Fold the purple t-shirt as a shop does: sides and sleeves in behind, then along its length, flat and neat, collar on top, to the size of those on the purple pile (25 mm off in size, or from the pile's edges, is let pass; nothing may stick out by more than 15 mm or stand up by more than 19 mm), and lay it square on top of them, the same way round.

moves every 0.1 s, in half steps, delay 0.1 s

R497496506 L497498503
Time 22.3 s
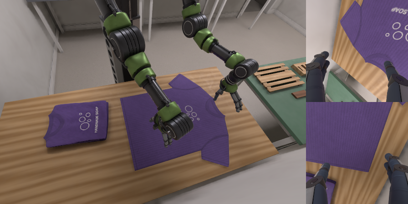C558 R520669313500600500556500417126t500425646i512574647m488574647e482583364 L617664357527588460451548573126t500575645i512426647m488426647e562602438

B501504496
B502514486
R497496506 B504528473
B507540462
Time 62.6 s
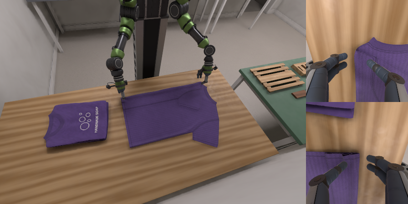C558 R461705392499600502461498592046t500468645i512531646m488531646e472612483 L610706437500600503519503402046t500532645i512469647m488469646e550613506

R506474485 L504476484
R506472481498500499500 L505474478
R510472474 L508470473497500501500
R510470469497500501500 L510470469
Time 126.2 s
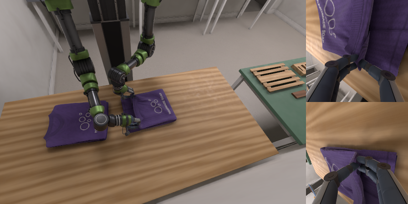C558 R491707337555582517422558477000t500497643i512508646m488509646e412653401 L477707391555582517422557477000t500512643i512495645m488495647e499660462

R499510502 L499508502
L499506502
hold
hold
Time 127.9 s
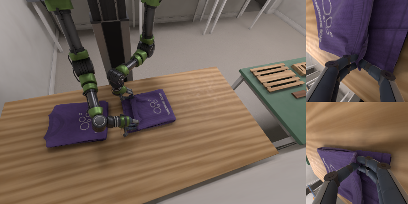C558 R488708336555582516421557476000t500497643i512508646m488509646e411653401 L475709390555582517421557476000t500512643i512495645m488495647e499660461

R481500496 L487498502
R481500496 L487500502
R482498495 L487500502
R486498497 L490500501
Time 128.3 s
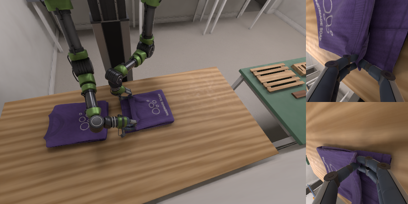C558 R485709335555582516421557476000t500497643i512508646m488509646e410653401 L473708390555582517421557476000t500512643i512495645m488495647e498660460

R489498499
L496498503
hold
hold
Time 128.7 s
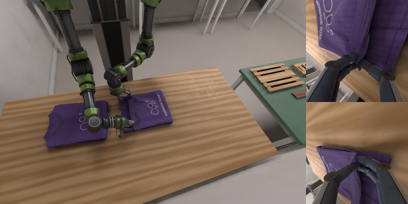C558 R483709335555582516421557476000t500497643i512508646m488509646e409653401 L472708390555582517421557476000t500512643i512495645m488495647e498660460

hold
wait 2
R503492502 L503496502
R505486503499500502500 L507490504499500502500
R509480505 L510480506498500503500
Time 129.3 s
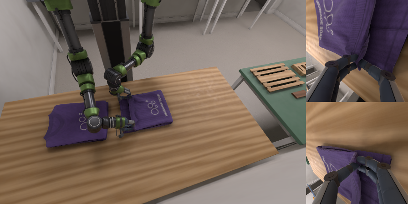C558 R483708335555582516421557476000t500497643i512508646m488509646e409653401 L472708390555582517421557476000t500512643i512495645m488495647e498660460

R512474507498500503500 L512474507500500504500
R512470507499500506500 L510470506499500506500
R510466506499500506500 L509468505
R507466504499500506500 L507468504497500505500
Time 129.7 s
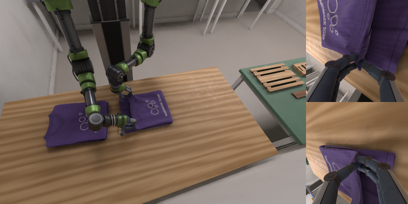C558 R485703335552584516420554476000t500497643i512508646m488509646e410654402 L474704391552584516420554476000t500512643i512495645m488495647e499660461

R503466504497500505500 L505466503497500505500
R501466503497500505500 L503466504499500506500
R499466502499500506500 L501466503499500506500
R499466502498500508500 L497466501499500506500
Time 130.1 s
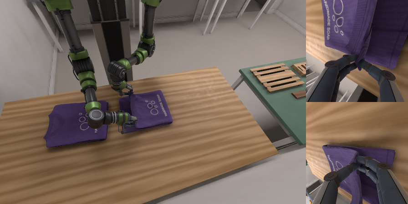C558 R485697336549586515417551475000t500497643i512508646m488509646e410654403 L475697391548586515417551475000t500512643i512495645m488495647e500660462

R497466501498500508500 L497466501499500506500
R496472500 L496472500499500506500
R496478500498500503500 L496480500
L496488503499500502500
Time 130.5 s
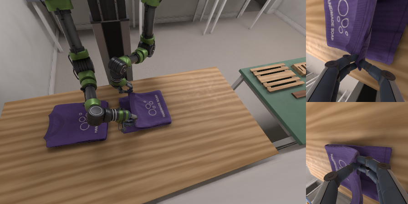C558 R485692336545588514416547475000t500497643i512508646m488509646e411654403 L474692391545588514416547475000t500512643i512495645m488495647e499660462

R499494502
hold
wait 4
L499500502
R497502501 L497502501
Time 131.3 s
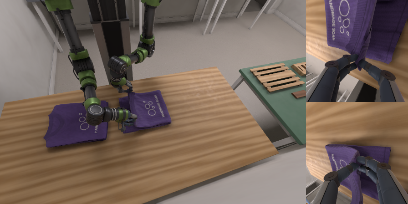C558 R485691335545588513415547475000t500497643i512508646m488509646e411654403 L474691391545588514415547475000t500512643i512495645m488495647e499660462

R496504500 L497506501
R493510501501500498500 L495510502
R493514501 L493514501501500498500
R488518500501500498500 L489518499
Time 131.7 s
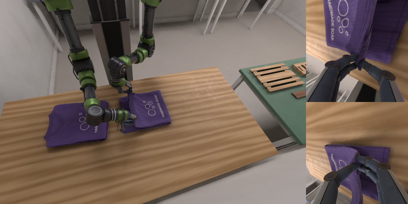C558 R484693335545588514416547475000t500497643i512508646m488509646e410654403 L473693391545588514415547475000t500512643i512495645m488495647e499660462

R487522499501500498500 L488522498501500498500
R487524499 L485524498499500497500
R488526500499500497500 L487526499
R488526500499500497500 L488526498499500497500
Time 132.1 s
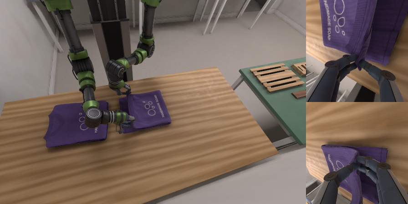C558 R482697335546588514416548475000t500497643i512508646m488509646e409654403 L471697390547587514416549475000t500512643i512495645m488495647e499660461

R488526500500500496500 L489526499501500498500
R489526499 L489526499502500497500
R489526499502500497500 L489526499
R489526499 L491528500499500497500
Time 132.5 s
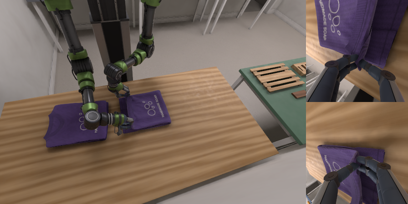C558 R480702335548586514417550475000t500497643i512508646m488509646e409654403 L469702389548586515417551475000t500512643i512495645m488495647e498660460

R491526500501500498500 L491526500499500497500
R493522501499500497500 L493524501
R495520502 L495520502501500498500
R495514502 L496516503501500498500
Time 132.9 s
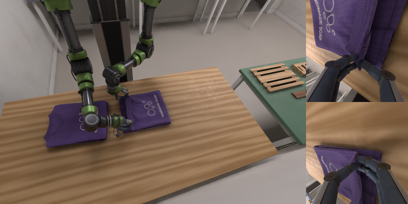C558 R478707334550585515418552475000t500497643i512508646m488509646e408654402 L467707389550585515418552475000t500512643i512495645m488495647e497660459

R497510501501500498500 L497512501
hold
R499502502
hold
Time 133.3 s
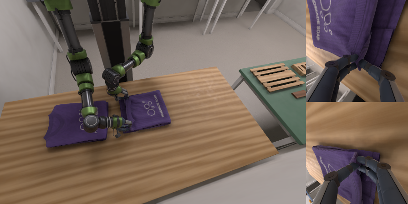C558 R478708334551585515419553476000t500497643i512508646m488509646e408654402 L467709389551585515419553476000t500512643i512495645m488495647e497660459

R501500503
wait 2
R499498502499500502500t500525483i500477488m500477488 L499500502499500502500t500474484
R497498501498500503500t500514491i500486493m500486493 L497500501498500503500t500483491i500511494m500515491
R497498501497500505500t500492500i500505499m500505499 L497498501497500505500t500501499i500492500m500494498
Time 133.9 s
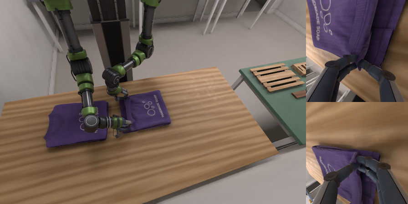C558 R478709334550585515419553476000t500497643i512508646m488509646e408654402 L467709389550585515418553476000t500512643i512495645m488495647e497660459

R497498501499500506500t500477503i500518501m500518501 L496498503t500515502i500478502m500479500
R496496500499500506500t500473503i500522501m500521501 L496498503500500504500t500519502i500476501m500477500
R496496500499500506500 L497498501499500506500t500518502i500480501m500480500
R496496500497500510500t500491500i500508500m500507500 L496496500497500510500t500507501i500492500m500491500
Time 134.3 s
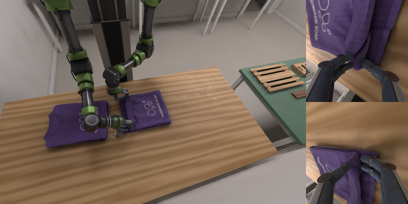C558 R477708334547587514417549475032t500475646i512524646m488524647e408654402 L466709389547587514417550475033t500526645i512476646m488476647e497660459

R495496502496500511500t500498500i500502500 L496496500495500513500m500498500
R495494502495500513500 L495494502496500516500t500499500i500501500
R495492502496500516500t500501500 L496494500496500516500t500494498i500505499m500505499
R496492500495500518500 L496494500496500516500t500490497i500508498m500508498
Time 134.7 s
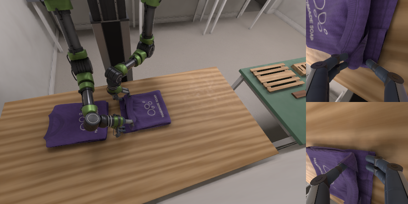C558 R476708334542590513414544474041t500470646i512529646m488528646e408654403 L465708388541590512414543474042t500530646i512471646m488471646e499660461

R497492501496500516500 L497492501494500515500i500508499
R501492503494500515500 L499492502496500516500t500504502i500497501m500497501
R503490504495500518500 L502490501495500518500
R504488505495500518500 L503490502495500518500t500507502
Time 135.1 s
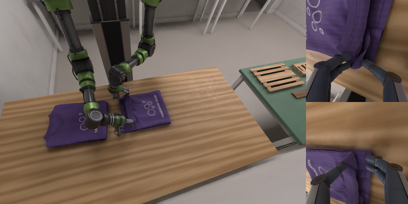C558 R475707333532594510410534473041t500471646i512528646m488528646e409654403 L464707388532594510410534473028t500522643i512477645m488477645e500660464

R507486504495500518500 L507488504495500518500
R509486505495500518500 L508488502495500518500i500499500
R509484505495500518500 L508486502495500518500
R511482509495500518500 L510484503495500518500
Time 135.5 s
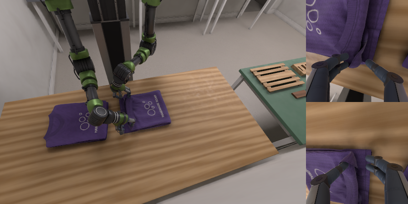C558 R476705334521597507407522472041t500471646i512528646m488528646e411654404 L465705388521598507407522472040t500529646i512472647m488472646e502660468

R511480509493500517500 L511482501495500518500
R515480511495500518500 L514482503496500516500
R517480510495500518500 L514480503496500516500
R519480511495500518500 L516480504495500518500
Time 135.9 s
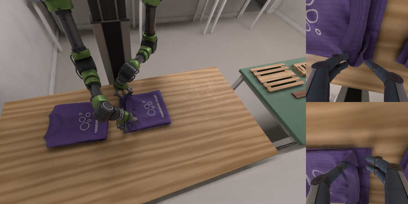C558 R478702335510599503405511471041t500471646i512528646m488528646e414654404 L467702388510599503405511472040t500529645i512472647m488472647e504660472

R519480511494500515500 L517480503493500517500
R512484507497500510500 L511484501
R506490506
hold
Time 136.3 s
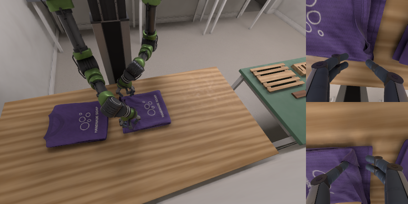C558 R481699336501600500404501471041t500471646i512528646m488528646e417653404 L469699388500600500404500471040t500529645i512472647m488472647e504660476

L499500502
hold
hold
hold
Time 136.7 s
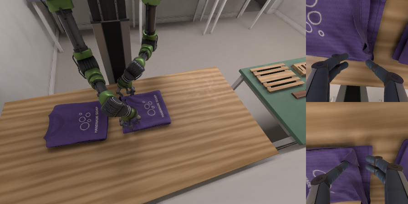C558 R481698336500600500404500471041t500471646i512528646m488528646e417653403 L469699388500600500404500471040t500529645i512472647m488472647e504660476

hold
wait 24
R497500501499500502500 L498500499500500504500
R496502500497500505500 L498504495498500508500
R491504500498500508500 L497508489497500514500
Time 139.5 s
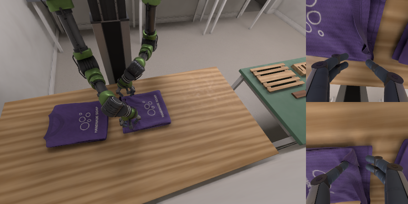C558 R481699336500600500404499471041t500471646i512528646m488528646e417653403 L469699388499600500404499472040t500529645i512472647m488472647e504660476

R489506499497500510500 L496510486495500518500
R488506498497500510500 L495512484494500522500
R488506498496500511500 L495512484492498523500
R486506497496500511500 L494512485493498524500
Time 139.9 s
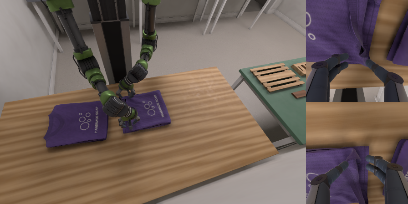C558 R479700336494600498404493471041t500471646i512528646m488528646e418653403 L468701385487599497405487472040t500529645i512472647m488472647e504660477

R486508497496500511500 L492512489493500524500
R486508497496500511500 L490514490493500521500
R486508497498500512500 L489516491493500517500
R486508497498500512500 L488516493494500515500
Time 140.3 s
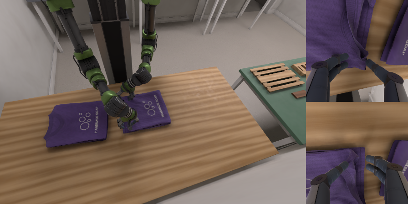C558 R476702335486599496405486472041t500471646i512528646m488528646e418652403 L467703382473596493408472472040t500529645i512472647m488472647e503660478

R486510497496500511500 L488516493495500513500
R486510497496500511500 L486516492497500514500
R486508497496500511500 L486514492498500512500
R486508497496500511500 L483510493497500510500
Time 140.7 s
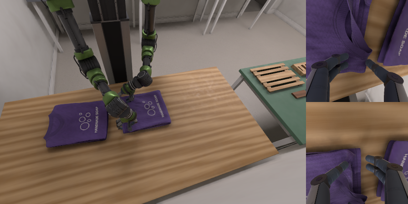C558 R473704334479598494407478472041t500471646i512528646m488528646e419652403 L464706381465593490411463473040t500529645i512472647m488472647e503660478

R486508497497500510500 L482508492496500507500
R485508498498500508500 L477504492497500505500
R485508498498500508500 L477502492
R486508497496500507500 L476500493
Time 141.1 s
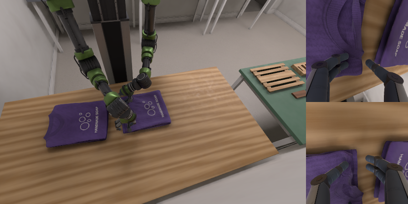C558 R470705333472596492408471472041t500471646i512528646m488528646e420652403 L460708379461591489413459474040t500529645i512472647m488472647e503660476

R488508498497500505500 L477500496
R489506499499500506500 L477500496
R487504499499500506500 L477500496
R488504498499500506500 L478500494
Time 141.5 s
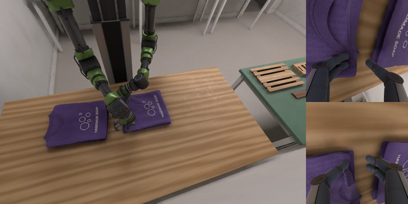C558 R468707332469595491409468473041t500471646i512528646m488528646e420652403 L456708378461591488413459474040t500529645i512472647m488472647e503660475

R488504498497500505500 L478502494
R489504499 L478500494
R489502499498500503500 L478500494
R489502499 L477500496
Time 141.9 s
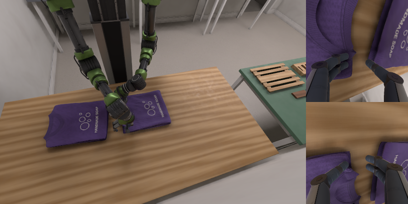C558 R466708332466594490410465473041t500471646i512528646m488528646e420652403 L452708376461591488413459474040t500529645i512472647m488472647e503660473

R489502499 L477502496
R489502499499500502500 L477502496
R489502499 L478502494
R491500500499500502500 L480500495
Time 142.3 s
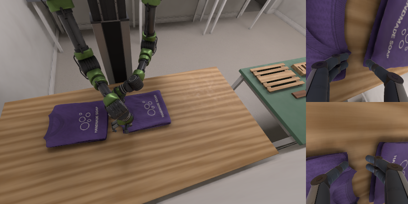C558 R464708331465593489411463473041t500471646i512528646m488528646e419652403 L448709375461591489413459474040t500529645i512472647m488472647e503660471

R493500501499500502500 L486500497
hold
hold
L499498502
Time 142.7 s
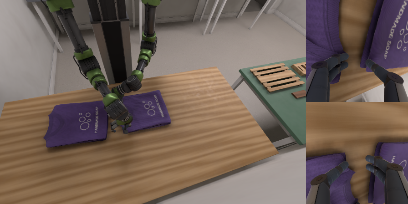C558 R463708331464593489411462474041t500471646i512528646m488528646e419652403 L446709375461591488413459474040t500529645i512472647m488472647e503660470

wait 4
R499492502501500498500t500496500i500504500m500504500 L499492502502500497500t500504500i500496500m500496500
R499484502501500494500 L501484503502500492500
R499476502504500489500i500503500m500503500 L502476505502500488500
R499472502504500484500 L504472509504500484500
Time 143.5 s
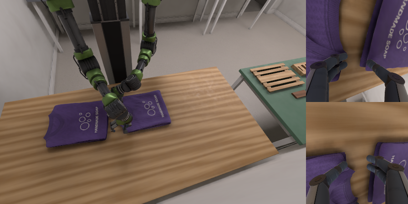C558 R464706331467594490410466473047t500468646i512532646m488532646e418653403 L446707375464593490411463473047t500533645i512469647m488469647e503660469

R503474504505500482500 L510472515506500481500
R510478506505500482500 L516476520507500479500
R514484508505500482500 L523480524506500481500
R517486507504500484500 L525486525505500482500
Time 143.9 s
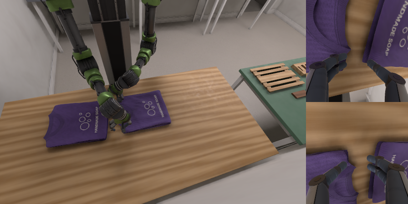C558 R465702331478597493407477472048t500467646i512532646m488532646e416653404 L449702378476597493407475472048t500533645i512468647m488468647e503660469

R517490510504500484500 L527490526505500482500
R520492509504500484500 L525492525506500481500
R522496510505500482500 L526494524506500481500
R522498510505500482500 L527498522506500481500
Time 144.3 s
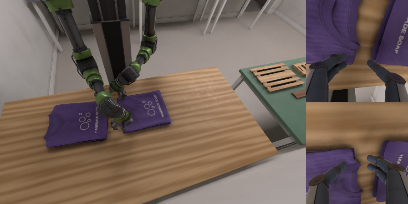C558 R469701333488599496405487472048t500467646i512532646m488532646e415653404 L454701382487599497405487471048t500533645i512468647m488468647e503660471

R523502513505500482500 L528502523505500480500
R524504514505500482500 L528504523506500481500
R523506513504500484500 L523504520504500484500
R517506510505500487500 L516504516504500489500
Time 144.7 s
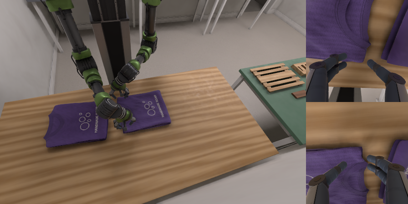C558 R474702335499600499404499471048t500467646i512532646m488532646e414654405 L460702386499600500404499471048t500533645i512468647m488468647e504660472

L509504509
hold
hold
hold
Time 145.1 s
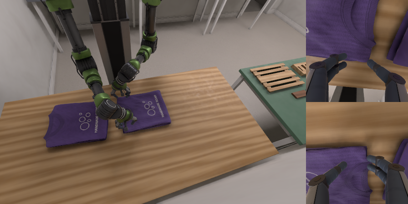C558 R475703335502600501404502471048t500467646i512532646m488532646e414654405 L461702387501600501404502471048t500533645i512468647m488468647e504660473

R501500503 L501502503
R501504503 L501506503
R501510503 L503510504
R502514501 L503514504
R502518501 L504518505
